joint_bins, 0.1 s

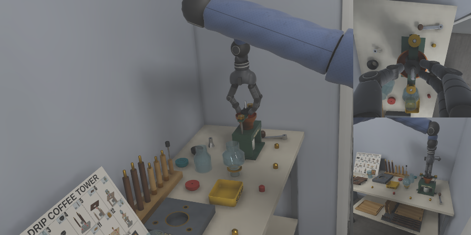R joints 113 26 99 97 68 19 -12, 396 -909 983, -1 0 -100, -93 38 1, 37, tips 0 -31 177, 15 28 178, -15 27 178. Torso joints 685. Base. Camera 506 687 1620, 11 -92 -37, -99 -6 -13

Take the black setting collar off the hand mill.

128 128 128 128 128 128 128 36 128 128 128 128 126 128 128 128 128 128 128 128 128
